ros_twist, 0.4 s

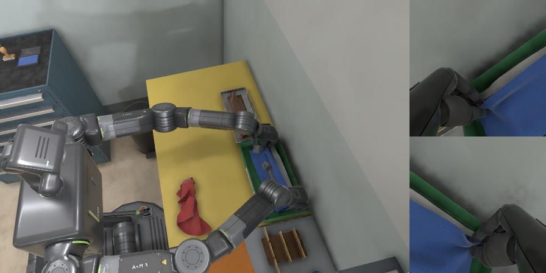R 755 -118 48, 0 0 -100, 100 -2 0, 0, tips 14 40 125, 21 51 126, 4 51 125, -12 50 122, -28 52 109. L 747 120 50, 0 0 -100, -100 1 0, 0, tips 14 -43 125, 22 -53 126, 4 -52 126, -13 -50 121, -28 -52 109. Base. Camera 431 -357 1037, 7 51 -86, 97 -23 -6

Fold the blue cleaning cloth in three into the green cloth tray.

right_twist: {linear: {x: 0.000, y: 0.000, z: 0.000}, angular: {x: 0.00, y: 0.00, z: 0.00}}
right_gripper: {position: 0.019}
right_thumb: {thumb_x: -0.002, thumb_y: -0.030, thumb_z: 0.001}
right_index: {index_x: 0.000, index_y: 0.022, index_z: 0.000}
right_middle: {middle_x: 0.000, middle_y: 0.021, middle_z: -0.001}
right_ring: {ring_x: 0.000, ring_y: 0.017, ring_z: -0.002}
right_little: {little_x: 0.003, little_y: 0.023, little_z: -0.001}
left_twist: {linear: {x: 0.000, y: 0.000, z: 0.000}, angular: {x: 0.00, y: 0.00, z: 0.00}}
left_gripper: {position: 0.020}
left_thumb: {thumb_x: -0.001, thumb_y: 0.033, thumb_z: 0.002}
left_index: {index_x: 0.000, index_y: -0.021, index_z: -0.003}
left_middle: {middle_x: -0.001, middle_y: -0.020, middle_z: 0.002}
left_ring: {ring_x: 0.000, ring_y: -0.023, ring_z: 0.002}
left_little: {little_x: 0.001, little_y: -0.021, little_z: 0.000}
cmd_vel: {linear: {x: 0.000, y: 0.000}, angular: {z: 0.000}}
